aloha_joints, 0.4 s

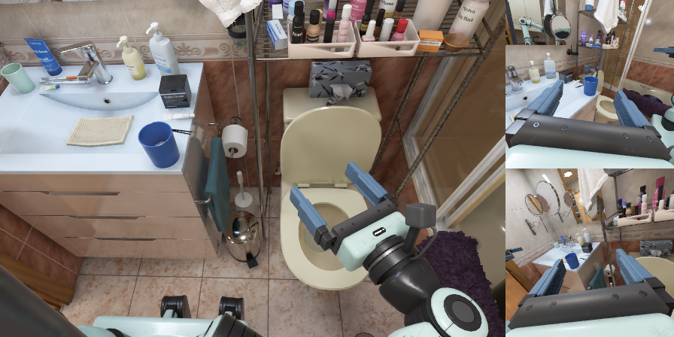R joints 23 -45 -33 122 61 81 80, 137 -331 1164, 86 50 -7, 49 -87 -8, 94. L joints -32 -28 -67 102 50 86 66, 228 364 1103, 58 -81 -7, -81 -58 -8, 94. Torso joints 221. Camera -126 -253 1583, 57 7 -82, 4 -100 -6
[-0.556, -0.497, -1.177, 1.772, 0.866, 1.501, 1.156, 1.00, 0.401, -0.789, -0.574, 2.136, 1.059, 1.419, 1.404, 1.00, 0.221]

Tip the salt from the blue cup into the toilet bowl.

[-0.525, -0.470, -1.165, 1.763, 0.896, 1.525, 1.148, 1.00, 0.384, -0.801, -0.569, 2.124, 1.054, 1.405, 1.425, 1.00, 0.210]
